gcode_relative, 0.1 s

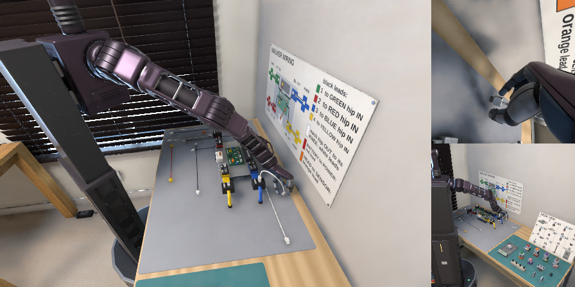R 329 -601 19, -42 -29 -86, 43 -90 9, 14, tips 12 20 105, 13 58 105, 6 36 62, -9 33 55, -18 33 50. Base. Camera -194 -746 646, 59 54 -60, 63 -77 -8

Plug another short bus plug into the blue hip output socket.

G91 G1 X0.0 Y0.0 Z0.0 A0.0 B0.0 C0.0 S8.7
M100 (thumb) 0.0 6.0 0.0
M100 (index) 0.2 -4.3 -0.1
